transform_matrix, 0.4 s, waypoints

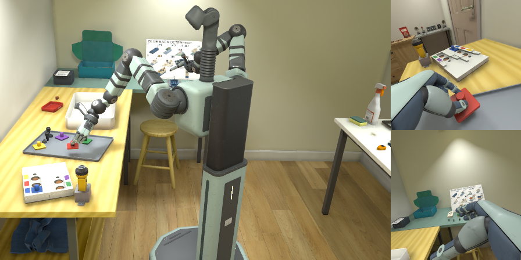R 521 -209 312, 80 42 -42, 54 -82 20, 81, tips 13 -10 103, 18 89 104, 3 90 105, -11 90 102. L 418 460 71, 32 49 -81, 84 -55 0, 4, tips 13 -28 104, 14 -52 105, 6 -37 56, -8 -34 50. Base. Camera -1135 1197 911, 65 -63 -41, -67 -74 7
right matrix: 0.257 0.535 0.805 0.521 0.384 -0.821 0.423 -0.209 0.887 0.201 -0.416 0.312; gripper: 0.081; thumb: 0.013 -0.010 0.103; index: 0.018 0.089 0.104; middle: 0.003 0.090 0.105; ring: -0.011 0.090 0.102
left matrix: 0.444 0.838 0.316 0.418 0.680 -0.545 0.490 0.460 0.583 -0.003 -0.812 0.071; gripper: 0.004; thumb: 0.013 -0.028 0.104; index: 0.014 -0.052 0.105; middle: 0.006 -0.037 0.056; ring: -0.008 -0.034 0.050
base: 0.000 0.000 0.000

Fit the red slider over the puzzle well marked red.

right matrix: 0.256 0.535 0.805 0.522 0.385 -0.820 0.423 -0.207 0.887 0.202 -0.416 0.312
left matrix: 0.410 0.864 0.291 0.398 0.701 -0.503 0.505 0.554 0.583 -0.003 -0.813 0.085; gripper: 0.000; thumb: 0.015 -0.044 0.098; index: 0.016 -0.036 0.099; middle: 0.006 -0.037 0.054; ring: -0.008 -0.034 0.048
